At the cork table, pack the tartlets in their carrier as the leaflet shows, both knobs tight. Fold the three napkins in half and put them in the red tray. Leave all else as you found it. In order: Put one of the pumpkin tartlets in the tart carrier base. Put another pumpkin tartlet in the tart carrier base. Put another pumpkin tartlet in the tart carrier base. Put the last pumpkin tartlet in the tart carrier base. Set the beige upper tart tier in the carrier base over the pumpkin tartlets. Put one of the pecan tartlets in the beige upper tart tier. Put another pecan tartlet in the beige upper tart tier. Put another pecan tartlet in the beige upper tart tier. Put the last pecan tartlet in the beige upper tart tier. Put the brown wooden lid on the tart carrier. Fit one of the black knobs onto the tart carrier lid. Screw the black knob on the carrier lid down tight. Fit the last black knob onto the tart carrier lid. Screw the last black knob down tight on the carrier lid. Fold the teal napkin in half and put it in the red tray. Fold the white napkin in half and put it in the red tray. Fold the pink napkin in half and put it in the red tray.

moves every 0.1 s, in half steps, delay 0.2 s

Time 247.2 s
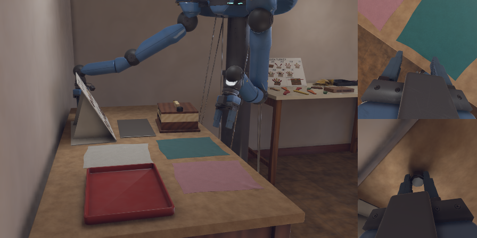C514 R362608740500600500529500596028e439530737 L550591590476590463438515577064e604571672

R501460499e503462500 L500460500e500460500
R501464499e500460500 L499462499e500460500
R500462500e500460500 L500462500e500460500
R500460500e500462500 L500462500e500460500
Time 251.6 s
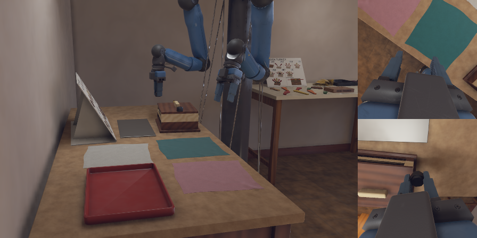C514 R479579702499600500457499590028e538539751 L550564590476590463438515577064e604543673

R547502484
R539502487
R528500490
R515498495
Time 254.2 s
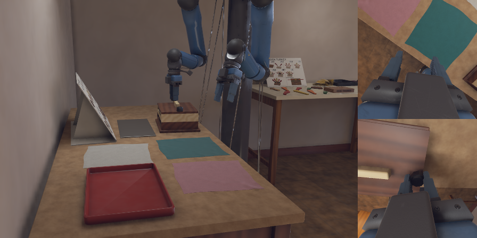C514 R498584700500600500456500590028e535533770 L550564590476590463438515577064e604543673

R500506500
R500506500
R500504500
R500502500
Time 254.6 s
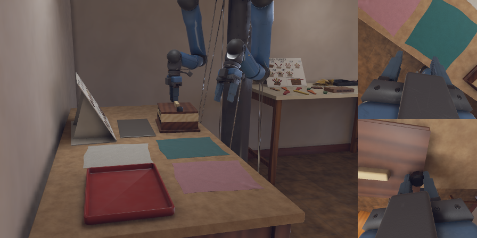C514 R498585700500600500456500590028e535533770 L550564590476590463438515577064e604543673

R500502500
R500504500
hold
R500500500
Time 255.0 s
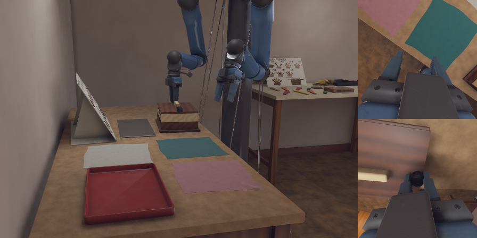C514 R498586700500600500456500590028e535533770 L550564590476590463438515577064e604543673

hold
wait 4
R500500500500506500500
R500500500500534500500
R500500500500566500500
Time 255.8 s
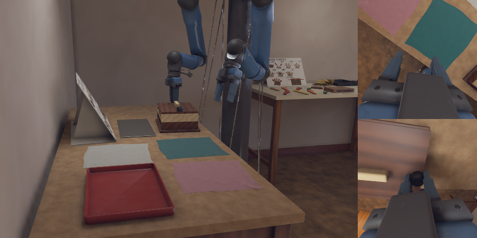C514 R498586700500600500456500590028e535533770 L550564590476590463438515577064e604543673

R500502500500580500500
R500502500500582500500
R500502500500582500500
R500502500499584499500
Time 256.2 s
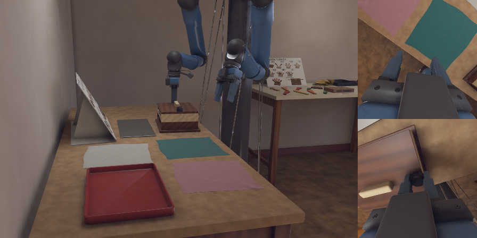C514 R498586700500600500504500600028e535533770 L550564590476590463438515577064e604543673

R500502500499584499500
R499502501500582500500
R499502501500582500500
R499502501500582500500
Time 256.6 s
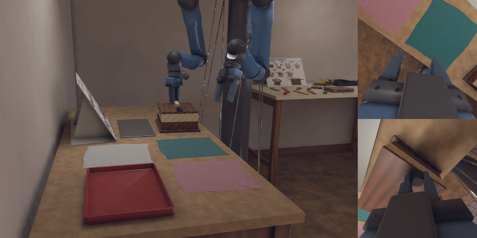C514 R498586699500600500562500579028e535533770 L550564590476590463438515577064e604543673

R499502501500584500500
R499502501500584500500
R501504501500566500500
R501502501500534500500
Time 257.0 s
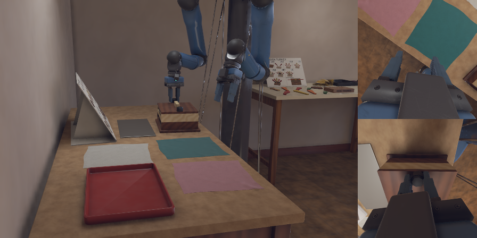C514 R498586699500600500596500527028e535533770 L550564590476590463438515577064e604543673

hold
hold
R500500500500500500500
hold
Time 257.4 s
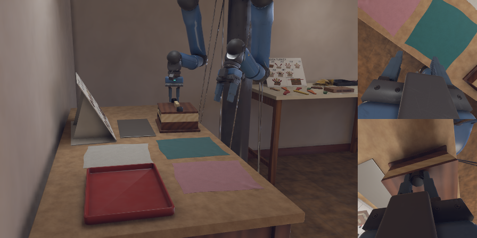C514 R498586699500600500600500504028e535533771 L550564590476590463438515577064e604543673

R501500501
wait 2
R501498501500498500500
hold
R501496501
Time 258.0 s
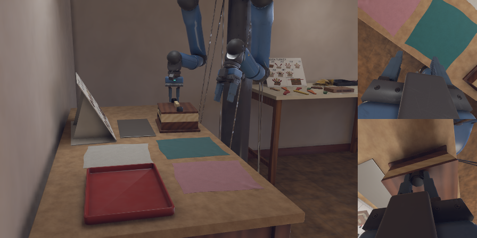C514 R498586699500600500600500504028e535533771 L550564590476590463438515577064e604543673

hold
R501494501
hold
R501500501
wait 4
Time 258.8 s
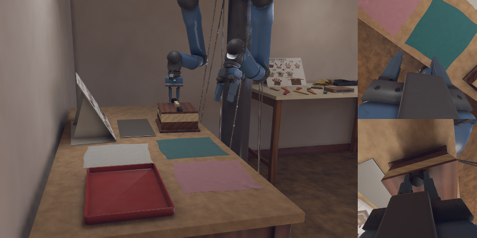C514 R498586699500600500600500505028e535533771 L550564590476590463438515577064e604543673

hold
R501500501500500500504
hold
hold
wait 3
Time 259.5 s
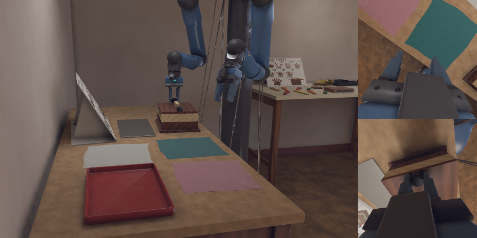C514 R498586699500600500600500505028e535533771 L550564590476590463438515577064e604543673

R500500500500500500516
hold
hold
hold
hold
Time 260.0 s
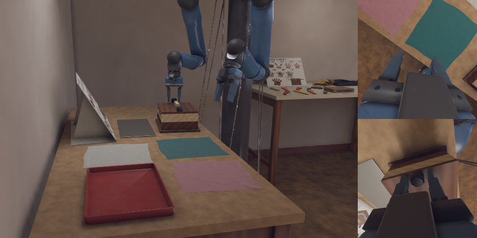C514 R498586699500600500600500505044e535533771 L550564590476590463438515577064e604543673

R500498500500490500500
R500498500500450500500
R500500500500412500500
R500500500500396500500
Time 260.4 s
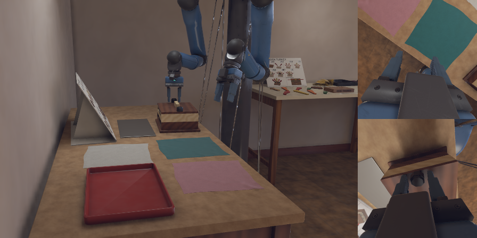C514 R498586699500600500600500508044e535533771 L550564590476590463438515577064e604543673

R500500500499392501500
R500500500499392501500
R500500500500392500500
R500500500500394500500
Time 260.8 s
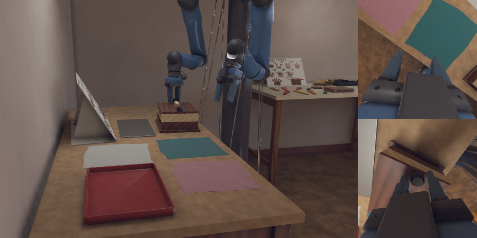C514 R498586699500600499561501579044e535533771 L550564590476590463438515577064e604543673

R500500500500392500500
R501498501501392501500
R500498500500392503500
R500500500499392501500
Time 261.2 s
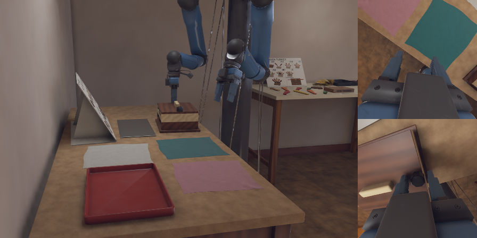C514 R498586699501600499484501599044e535533770 L550564590476590463438515577064e604543673

R500500500500394500500
R500500500500394500500
R500500500500392500500
R500500500501394501500
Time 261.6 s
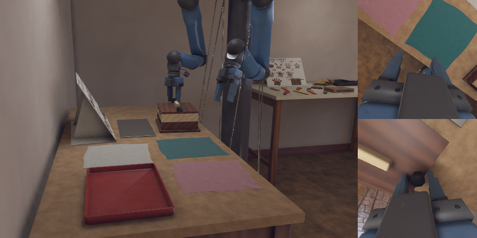C514 R498586699500600499417501556044e535533770 L550564590476590463438515577064e604543673

R500500500501424501500
R500500500500468500500
hold
hold
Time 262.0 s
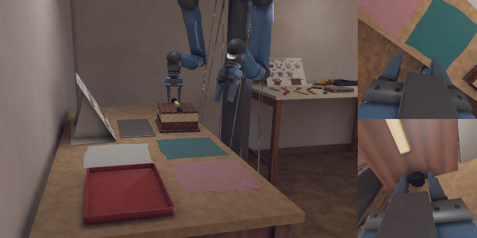C514 R498586699501600500400501496044e535534770 L550564590476590463438515577064e604543673

hold
R500498500500500500493
hold
R500500500
hold
R500500500500500500493
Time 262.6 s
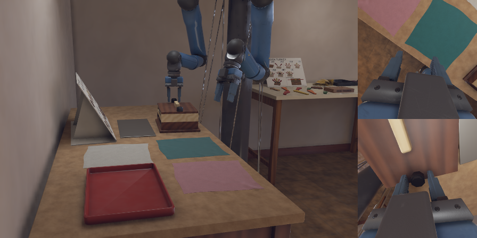C514 R498586699501600500400501495043e535534770 L550564590476590463438515577064e604543673

hold
R500500500500500500493
hold
hold
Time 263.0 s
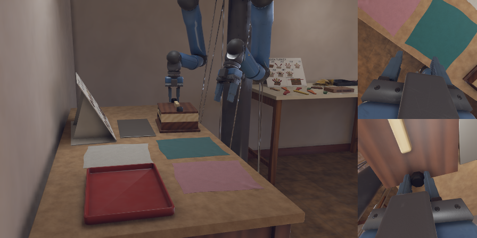C514 R498586699501600500400501495028e535534770 L550564590476590463438515577064e604543673

hold
R501500501500500500493
R501500501500500500504
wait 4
R500500500500504500500
R500500500500516500500
R500500500500526500500
R501500501500530500500
